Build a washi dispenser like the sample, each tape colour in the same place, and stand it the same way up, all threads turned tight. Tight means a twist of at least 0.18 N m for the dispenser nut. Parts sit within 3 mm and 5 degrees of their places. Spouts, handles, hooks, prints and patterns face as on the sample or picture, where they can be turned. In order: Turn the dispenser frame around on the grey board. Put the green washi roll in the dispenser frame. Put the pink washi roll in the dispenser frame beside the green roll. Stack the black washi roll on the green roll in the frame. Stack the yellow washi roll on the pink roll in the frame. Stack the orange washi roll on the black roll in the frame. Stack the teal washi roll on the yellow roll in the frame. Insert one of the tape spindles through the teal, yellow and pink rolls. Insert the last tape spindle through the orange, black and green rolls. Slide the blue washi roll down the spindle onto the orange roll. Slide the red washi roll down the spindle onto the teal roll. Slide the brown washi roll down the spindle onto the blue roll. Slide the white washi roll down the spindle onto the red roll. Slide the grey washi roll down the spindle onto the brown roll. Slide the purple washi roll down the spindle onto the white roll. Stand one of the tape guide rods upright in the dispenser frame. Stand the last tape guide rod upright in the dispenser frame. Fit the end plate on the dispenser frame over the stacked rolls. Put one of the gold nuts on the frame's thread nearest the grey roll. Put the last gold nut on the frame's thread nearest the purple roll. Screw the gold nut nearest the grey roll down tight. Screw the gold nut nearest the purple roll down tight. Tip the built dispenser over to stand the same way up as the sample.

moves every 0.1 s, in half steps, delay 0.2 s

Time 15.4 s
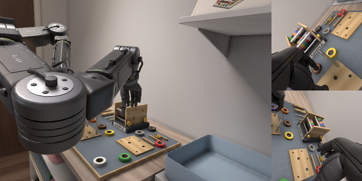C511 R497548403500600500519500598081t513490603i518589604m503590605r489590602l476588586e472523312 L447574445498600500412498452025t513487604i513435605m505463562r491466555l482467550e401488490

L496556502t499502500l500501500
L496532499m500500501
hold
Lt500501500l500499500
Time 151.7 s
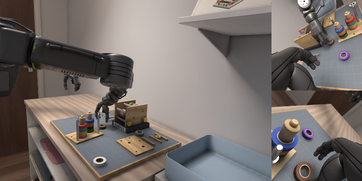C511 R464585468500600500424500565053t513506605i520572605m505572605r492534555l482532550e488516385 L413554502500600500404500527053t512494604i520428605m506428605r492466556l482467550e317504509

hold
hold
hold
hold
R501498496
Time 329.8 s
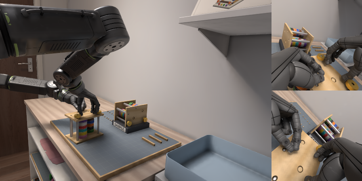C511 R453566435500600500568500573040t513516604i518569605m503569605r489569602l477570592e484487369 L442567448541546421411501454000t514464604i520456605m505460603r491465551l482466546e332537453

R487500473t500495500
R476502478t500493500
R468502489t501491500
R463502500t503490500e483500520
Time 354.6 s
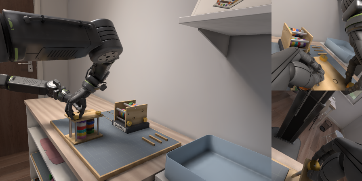C511 R445567426499600500412499452020t513525604i517559607m503557606r489548602l477550592e479494375 L442567447541546421411501454000t515463604i520455605m506459604r491465551l482466546e332537453

Rt500496500i500502499m500503499r500505500l500505500
Rt500494500i500503498m501504499r500511500l500510500
Ri500502498m501504499l500511500
Rt500497501i500500499r500508500
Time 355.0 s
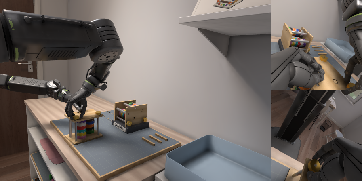C511 R445567426500600500412500452026t513522604i517562606m502560605r489552602l477554592e479494375 L442567447541546421411501454000t515463604i520455605m506460604r491465551l482466546e332537453

Ri500498500m501500500
R500498500500506497500m500498501
R498496499501514498500t500499500
R498496499501518498500m500499500
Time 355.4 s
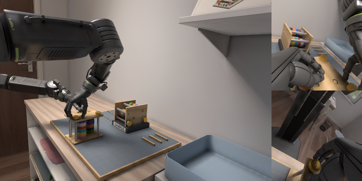C511 R445567426500600500412500452032t513518605i517563605m504563605r489562602l477564592e479494375 L442567447541546421411501454000t515463604i520455605m506460604r491465551l482466546e332537453

R498498499500516500500
R499500502500512500500
hold
R500500503
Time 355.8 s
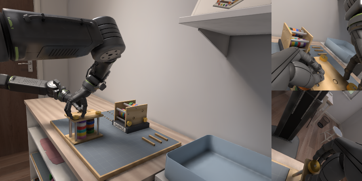C511 R445566426501600500409501459032t513517604i517561605m504561605r489562602l477564592e481493374 L442567447541546421411501454000t515463604i520455605m506460604r491465551l482466546e332537453

hold
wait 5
R496504502
R492506501499498502500
hold
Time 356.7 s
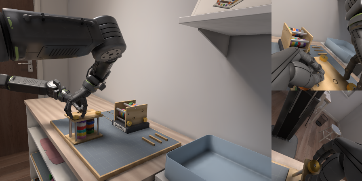C511 R445566426501600500408501461032t513517604i517562605m504561605r489562602l477564592e481493373 L442567447541546421411501454000t515463604i520455605m506460604r491465551l482466546e332537453

hold
hold
Li499503499
hold
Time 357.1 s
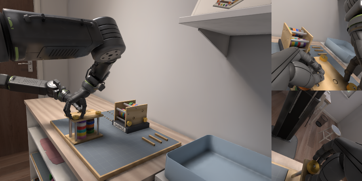C511 R444567426500600500408500461032t513517604i517561605m504561605r489562602l477564592e481493374 L442567447541546421411501454000t515463604i520455605m506460604r491465551l482466546e332537453

hold
Rt500505500i500496500m500495500r500494500l500496500
hold
Rt500505500i500496500m500495500r500494500
Rt500504500i500496500m500495500r500494500l500495500
Rt500504500i500496500m500495500r500494500
Rt500499500i500501500m500497500r500494500l500494500
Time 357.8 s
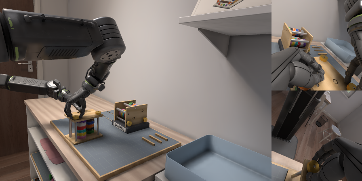C511 R444567426500600500408500461022t513522605i517558605m504556605r489556602l477560592e481493374 L442567447541546421411501454000t515463604i520455605m506460604r491465551l482466546e332537453

Rt501516495i500492498m500496498r500499500
Rt504532485i500483494m500492496
Rt504534483i499482493m500491495
Rt504529487i499484494m500491496
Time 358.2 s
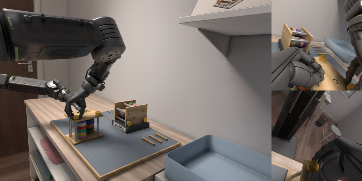C511 R444567426500600500408500461018t513524604i518556605m504554605r489550603l476553592e481493374 L442567447541546421411501454000t515463604i520455605m506460604r491465551l482466546e332537453

R498500499500508500500t505532484i499480493m501489496r500499500l500498500
R498500499500522500500t506533483i499479492
R498502499500540500500t507536479i499477491m501487495e526498474
R498502499500558500500t508539476i499476490m500486494e538496458
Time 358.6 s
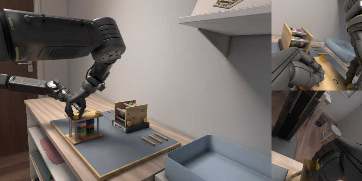C511 R444567426500600500407500462016t512526604i518556605m503554605r489551603l476552592e481493373 L442567447541546421411501454000t515463604i520455605m505460604r491465551l482466546e332537453

R498500499500568500500
R498500499500566500500
R497500500500560500500t510539476
R496500502500554500500
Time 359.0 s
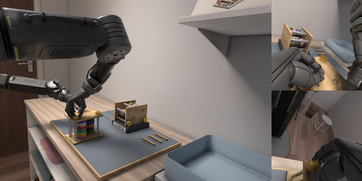C511 R444567426500600500400500491016t510526604i515556605m502554605r489550603l476551592e487492367 L442567447541546421411501454000t515463604i520455605m505460604r491465551l482466546e332537453

R498500503500552500500
R499500502500552500500
R499500502502544501500
hold
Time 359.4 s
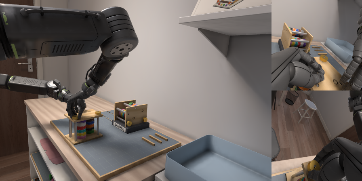C511 R444567426500600500402500521016t511526604i514556605m502553605r489550603l476551592e489488363 L442567447541546421411501454000t515463604i520455605m505460604r491465551l482466546e332537453

hold
hold
hold
hold
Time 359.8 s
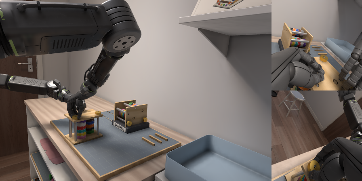C511 R444567426500600501407500536016t511526604i514556605m502554605r489550603l476551592e490486361 L442567447541546421411501454000t515463604i520455605m505460604r491465551l482466546e332537453

R498500503498516499500
R498500503498532499500
R498500503500544500500
R498502503500548500500 Lt499497499
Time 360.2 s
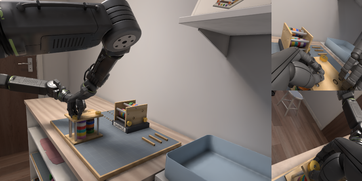C511 R444567426500600500409500542016t510526604i514556605m502553605r489550603l476551592e490484361 L442567447541546421411501454000t515463604i520455605m505460604r491465551l482466546e332537453

R499502502500536500500
hold
R499500504
hold
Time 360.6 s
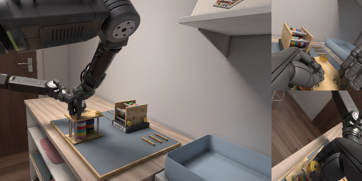C511 R444567425500600500419500559016t507526603i515556605m502554605r489550603l476551592e488479361 L442567447541546421411501454000t515463604i520455605m505460604r491465551l482466546e332537453

hold
Rt514539476
R501500506500508500500
R503500507500520500500
R501502506500532500500
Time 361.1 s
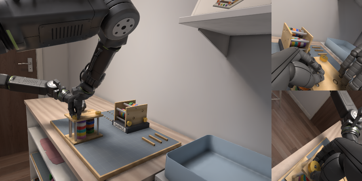C511 R444567425500600500420500560016t508526603i515556605m502554605r489550603l476551592e488478361 L442567447541546421411501454000t515463604i520455605m505460604r491465551l482466546e332537453

R501502506500538500500
R501500506500534500500
R501500506500524500500
hold
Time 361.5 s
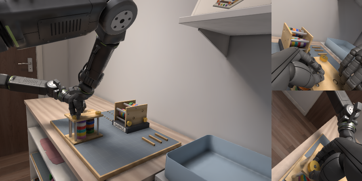C511 R444567426500600500430500572016t509526604i515556605m502554605r489550603l476551592e485473362 L442567447541546421411501454000t515463604i520455605m505460604r491465551l482466546e332537453

hold
Rt513539476
hold
hold
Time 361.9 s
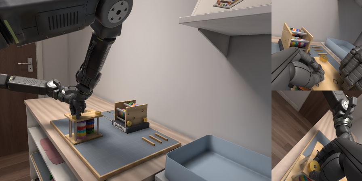C511 R444567426499600500436499577016t509526604i515556605m502554605r489550603l476551592e483471363 L442567447541546421411501454000t515463604i520455605m506460604r491465551l482466546e332537453

hold
Re489490509 Lt500498499
hold
Re481484513
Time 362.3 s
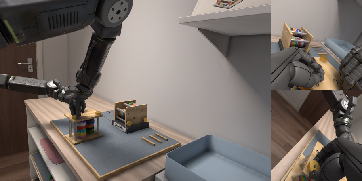C511 R444567426499600500436499577016t510526604i515556605m502554605r489550603l476551592e483471363 L442567447541546421411501454000t515463604i520455605m506460604r491465551l482466546e332537453

hold
Re479484512
hold
R501502506500506497500
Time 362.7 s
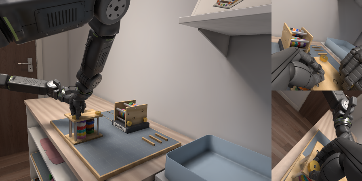C511 R444567426499600500436499577016t510526604i515556605m502554605r489550603l476551592e481469365 L442567447541546421411501454000t515463604i520455605m505460604r491465551l482466546e332537453

R503502507500522497500
R504500505500536500500t513539476
R504500505500546500500
R504500505500544500500e504498495
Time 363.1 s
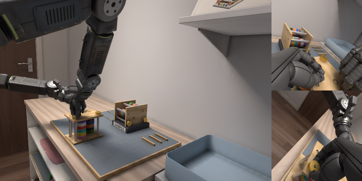C511 R444567426500600500440500580016t510526604i515556605m502554605r489550603l476551592e479467365 L442567447541546421411501454000t515463604i520455605m506460604r491465551l482466546e332537453

R504500505500532500500
hold
hold
hold
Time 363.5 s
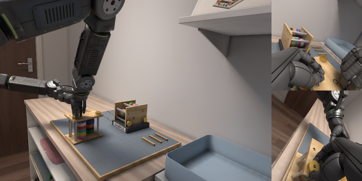C511 R444567426500600500457500590016t510526604i515556605m503554605r489550603l476551592e480467365 L442567447541546421411501454000t515463604i520455605m506460604r491465551l482466546e332537453

hold
R502502504500516500500
R502500504500528500500t514540475i502475489
R502500504500538500500e511512495
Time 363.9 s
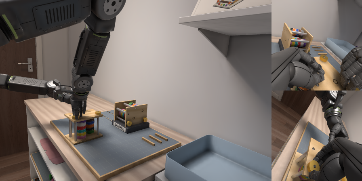C511 R444567426500600500459500591016t510526604i515556605m503554605r489550603l476551592e480467365 L442567447541546421411501454000t515463604i520455605m506460604r491465551l482466546e332537453

R502500504500540500500e517520493
R502502504500530500500
hold
hold
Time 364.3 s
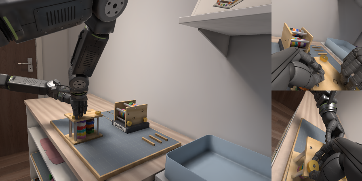C511 R444567426500600500476500597015t509526603i518556605m502552605r489550603l476551592e482469364 L442567447541546421411501454000t515463604i520455605m506460604r491465551l482466546e332537453

Rt517539475m501489494
R502500504
hold
R499500504498510499500
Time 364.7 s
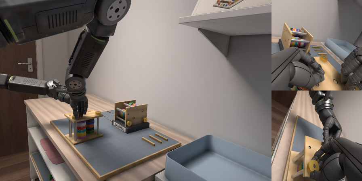C511 R444567426499600500480500598014t508527603i518556605m502552604r489550603l476551592e483470363 L442567447541546421411501454000t515463604i520455605m506460604r491465551l482466546e332537453

R499500504498522499500e507516500
R498500503500532500500e518530496 Lt499497499
R499500504500540500500e524542495
R500500503500536500500e521540495
Ri498474488m502491496
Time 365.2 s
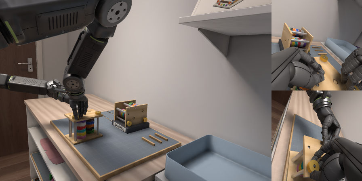C511 R444567426500600500490500600014t506527603i519555605m502552604r489550603l476551592e485473363 L442567447541546421411501454000t515463604i520455605m506460604r491465551l482466546e332537453

R496502502500512500500t515536477i500472487m501501501 Lt500497499
Rt514534479i499473488m501500501
R492502504
hold
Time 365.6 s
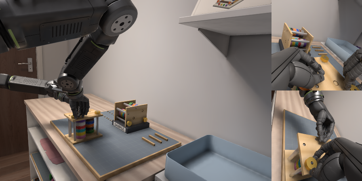C511 R445567426500600500504500600007t512531602i519557605m504544601r489550603l476551592e487476362 L442567448541546421411501454000t515463604i520455605m505462602r491465551l482466546e332537453

Ri499472487
R493498503e503504500
R493492503e505506496
R493484503t513534478i500471487m500497499r500499500e506500492
R495476504t499520487i501486495m500496499r500495500l501496500e505494489
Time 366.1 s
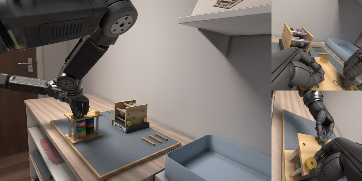C511 R444567426500600500504500600000t516540599i516547602m504543601r489550603l476551592e487477362 L442567448541546421411501454000t515463603i520456605m505464601r491465551l482466546e332537453

R494474501t499521486e501488491
R494476501t494490507i502504503m499504505r500495500l500494499e500488493
Rt495491506i504502502m499504505r500496499
Rt495493505i503498501m499501503l500497500
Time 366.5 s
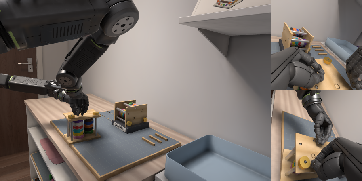C511 R444563426500600500504500600000t518545598i514548603m504540600r489546603l477548592e488476360 L442567447541546421411501454000t515463603i520455605m505463602r491465551l482466546e332537453

Ri501495500m500498501r500498500
Ri500496500
Ri500495500
Rt500505498i500495499m500498499 L499500502500500500500
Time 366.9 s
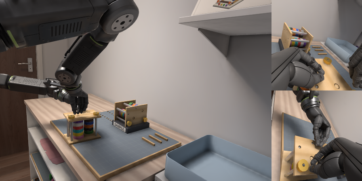C511 R443562426500600500504500600000t513537604i518547605m503542605r489543602l477544592e488475360 L442567447541546421411501454000t515462603i520455605m505463602r491465551l482466546e332537453

Rt502522489i499488494m500494496
Rt505536477i498480489m501489494
Rt507539471i498477487m501488493 L500502500
Rt507534473i498478487m502490494 Li499502500
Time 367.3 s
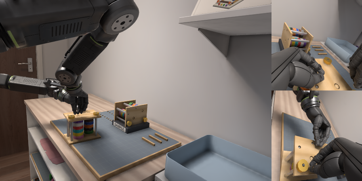C511 R444562426500600500504500600000t512540603i518545605m503540604r489542602l477544592e488475360 L442567448541546421411500454000t515462603i520455605m505463602r491465551l482466546e332537453

R499498494t505524482i498483491m501492496
R499498494t503515489i499488494m500495497 Lt499498499
R500498493t502504497i500495498m501497499
Rt500494502i499501500m501500500 Li500503499
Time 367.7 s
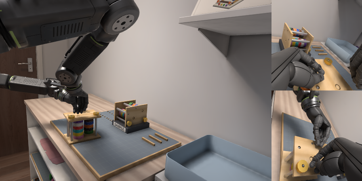C511 R443562426500600500504500600000t512551598i518541603m503539604r489542602l477544592e488475360 L442567448541546421411501454000t515462603i520455606m505463603r491465551l482466546e332536453

Rt499483508i499509503m500504502
Rt498484508
Ri501505502
Rt498485508i501505501
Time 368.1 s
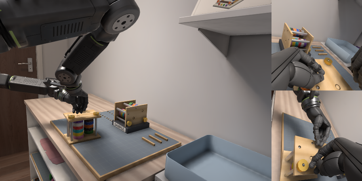C511 R444562426500600500504500600000t512553596i519541603m504537603r489542602l477544592e488475359 L442567448541546421411501454000t514463603i521455606m505463603r491465551l482466546e332536453

hold
Ri501505501m499504502
Rt498485507i502505501
R499498494t497485507m499504502
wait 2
Ri501503501 Li499503499
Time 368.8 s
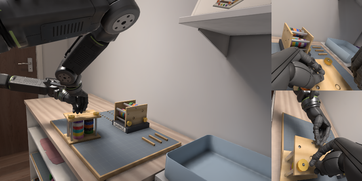C511 R443562426500600500504500600000t512549600i520544603m503537603r489542602l477544592e488475359 L442567448541546421411501454000t514463603i521455606m505463603r491465551l482466546e332536453

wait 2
Rt497487504i501504501m500506502r500502500l500502500
Rt496478505i502510502m499512503r500508500l500506500
Rt496469505i502517502m499517502r500515501l499516500
Rt496468505i502518502m498522503r500517500l499516500
Rt498480501i500511500m501515500r500511499l500512500
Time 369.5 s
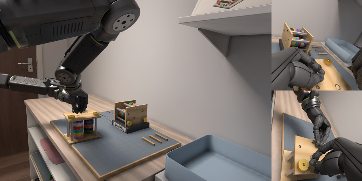C511 R443562425500600500504500600000t512542602i522550604m503542604r489547602l477548592e488475359 L442567448541546421411501454000t514463603i520455606m505463603r491465551l482466546e332536453

Rt501492499i499504500m501508500r500506499l501506499
Rt502498499i498500500
Rt502501499i498499500
Ri497499500
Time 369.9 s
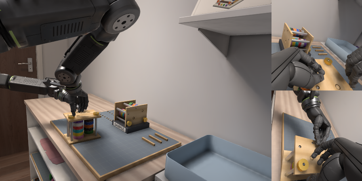C511 R443562425500600500504500600034t509515605i522564605m503561605r489561602l477563592e488475359 L442567448541546421411501454000t514463603i520455606m505463603r491465551l482466546e332536453

Rt501501500i498499500
Ri498499500
hold
hold
Rt501501500i499499500
hold
Rt501501500
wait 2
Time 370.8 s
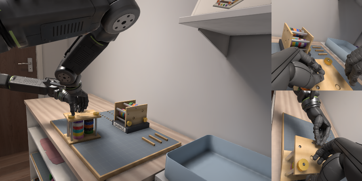C511 R443562425500600500504500600031t512517605i518561605m503561605r489562602l477563591e488475359 L442567448541546421411501454000t514463603i520455606m505463603r491465551l482466546e332537453

R484500501500486500500
R469500502500466500500
R469500502498432499500e476466512
R480502498498406499500e454436519
R494498498500408500500
R501496498502426501500
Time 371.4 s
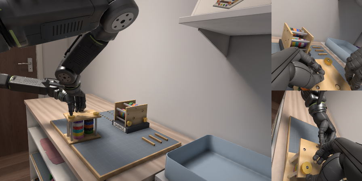C511 R439562426500600499482501598031t512517605i518561605m503561605r489562602l477563591e485471361 L442567448541546421411501454000t514463603i520455606m505463603r491465551l482466546e332536453

R503494500503444502500
R501496498502454501500e459474522
R502498497500456500500
R504500495498458499500e493504510 Lt499497499
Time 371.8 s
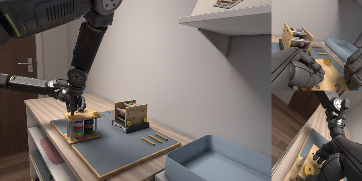C511 R439562426500600500444500583031t512517605i518561605m503561605r489562602l477563591e475461365 L442567448541546421411501454000t514463603i520455606m505463603r491465551l482466546e332536453

R502500494498442499500
R500500497500416500500e515540513
R501500498500388500500e529568518
R504500498500372500500e536594521
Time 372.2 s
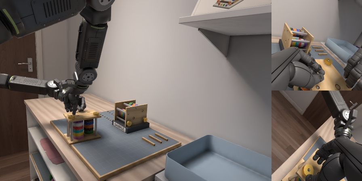C511 R439562426500600500424500565031t512517605i518561605m503561605r489562602l477563591e475463367 L442567448541546421411501454000t514462603i520455606m505463603r491465551l482466546e332536453

R508502496498366499500e532612528
R511502495500364497500e517624537
R511502495500388497500e505606534
R510502497500428497500e497570525
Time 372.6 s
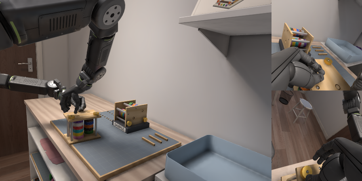C511 R438562426499600500400499501031t512517605i518561605m503561605r489562602l477563591e480478371 L442567448541546421411501454000t514462603i520455606m505463602r491465551l482466546e332536453

Re497540515
hold
hold
hold
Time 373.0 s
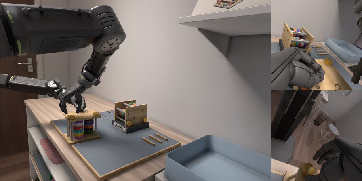C511 R440562426500600500408500462031t512517605i518561605m503561605r489562602l477563591e480487374 L442567448541546421411501454000t514462603i520455606m505463603r491465551l482466546e332536453

hold
R500502497
R500508497
R500518497
R500524497
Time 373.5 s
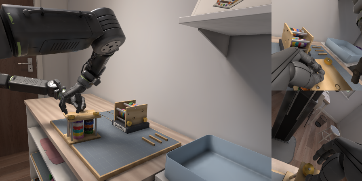C511 R440562426500600500408500461031t512517605i518561605m503561605r489562602l477563591e480488374 L442567448541546421411501454000t514462603i520455606m505463603r491465551l482466546e332536453

R500524497
R500520497
hold
hold
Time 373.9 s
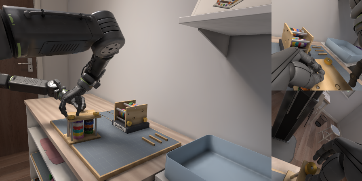C511 R440566426500600500408500461031t512517605i518561605m503561605r489562602l477563591e479490375 L442567448541546421411501454000t514462603i520455606m505463603r491465551l482466546e332536453

hold
hold
Rt500503500i500498500m500497500r500497500l500496500
Rt500505500i500496500m500495500r500495500l500494500
Rt500505500
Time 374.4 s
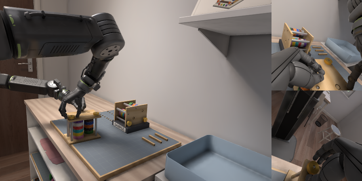C511 R440567426500600500408500461031t512518605i518561605m503561605r489562602l477563591e479490375 L442567448541546421411501454000t514462603i520455606m505463603r491465551l482466546e332536453

Rt500505500i500496500m500495500r500495500l500495500
Rt501500500i500496500m500495500r500495500l500495500
R500500497t500499500i500496500m500495500r500495500
Rt501509498i500497499m500498499r500496500l500497500
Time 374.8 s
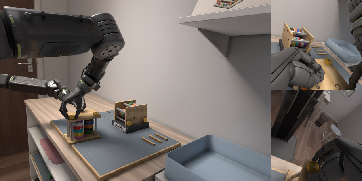C511 R440567426500600500408500461021t512522605i518557605m503555605r489556602l477556591e479490375 L442567448541546421411501454000t514462603i520455606m505463603r491465551l482466546e332536453

Rt503527490i500489496m501495497
Rt505540479i499481492m501491495
Rt507542475i499478491m501488495
Rt507540476r500499500l500499500
